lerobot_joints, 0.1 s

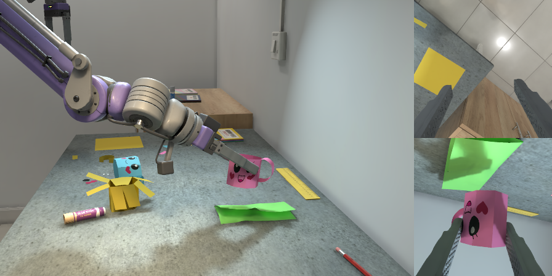R joints 67 46 123 54 48 -61, 359 -827 98, 73 -37 -57, 43 90 -3, 51. L joints -24 24 71 -4 81 24, 487 -43 304, 0 0 -100, 0 100 0, 80. Torso joints 248. Camera -308 -1241 354, 77 58 -25, 60 -80 0
{"right_j1.pos": 66.7, "right_j2.pos": 45.9, "right_j3.pos": 123.1, "right_j4.pos": 53.7, "right_j5.pos": 48.3, "right_j6.pos": -61.4, "right_grip.pos": 64, "left_j1.pos": -24.1, "left_j2.pos": 23.7, "left_j3.pos": 70.6, "left_j4.pos": -3.9, "left_j5.pos": 81.4, "left_j6.pos": 24.4, "left_grip.pos": 100, "t1.pos": 247.9}

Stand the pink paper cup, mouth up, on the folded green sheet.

{"right_j1.pos": 69.1, "right_j2.pos": 51.9, "right_j3.pos": 125.7, "right_j4.pos": 65.7, "right_j5.pos": 48.4, "right_j6.pos": -69.8, "right_grip.pos": 63, "left_j1.pos": -24.1, "left_j2.pos": 23.7, "left_j3.pos": 70.6, "left_j4.pos": -3.8, "left_j5.pos": 81.4, "left_j6.pos": 24.3, "left_grip.pos": 100, "t1.pos": 247.9}
